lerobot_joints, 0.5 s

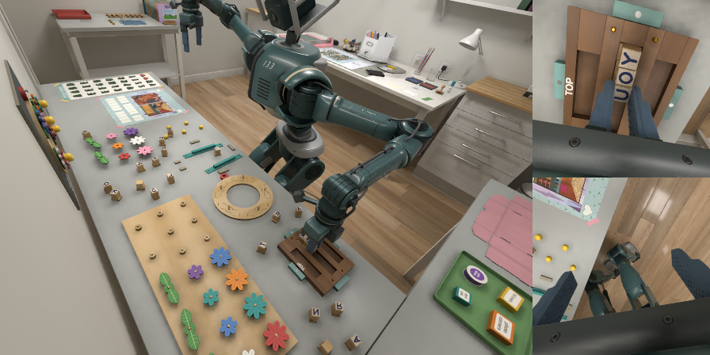R joints 134 73 -100 116 -63 113 -102, 331 -331 282, 0 -1 -100, -51 -86 1, 110. L joints 89 136 -98 117 87 -82 -86, 118 572 41, 1 0 -100, -93 -38 -1, 17. Torso joints 316. Base. Camera 423 861 598, -31 -68 -66, -94 30 13
{"right_j1.pos": 133.5, "right_j2.pos": 72.6, "right_j3.pos": -99.5, "right_j4.pos": 115.5, "right_j5.pos": -63.4, "right_j6.pos": 113.1, "right_j7.pos": -102.1, "right_grip.pos": 100, "left_j1.pos": 89.3, "left_j2.pos": 136.0, "left_j3.pos": -97.9, "left_j4.pos": 117.3, "left_j5.pos": 86.7, "left_j6.pos": -82.0, "left_j7.pos": -86.3, "left_grip.pos": 15, "t1.pos": 315.8, "forward.pos": 0.0, "left.pos": 0.0, "turn_left.pos": 0.0}

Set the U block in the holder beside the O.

{"right_j1.pos": 133.6, "right_j2.pos": 72.5, "right_j3.pos": -99.5, "right_j4.pos": 115.4, "right_j5.pos": -63.3, "right_j6.pos": 113.3, "right_j7.pos": -102.1, "right_grip.pos": 100, "left_j1.pos": 89.3, "left_j2.pos": 135.9, "left_j3.pos": -98.4, "left_j4.pos": 117.3, "left_j5.pos": 86.5, "left_j6.pos": -81.4, "left_j7.pos": -86.1, "left_grip.pos": 9, "t1.pos": 315.4, "forward.pos": -0.1, "left.pos": 0.0, "turn_left.pos": 0.0}
